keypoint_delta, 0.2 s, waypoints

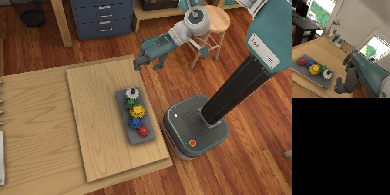R 81 592 412, -24 96 -17, -90 -28 -33, 27, tips 17 18 106, 16 76 107, 6 44 74, -10 40 66, -21 39 60. Base. Camera 771, 12 88 46, 99 -14 0

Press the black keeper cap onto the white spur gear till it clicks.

done
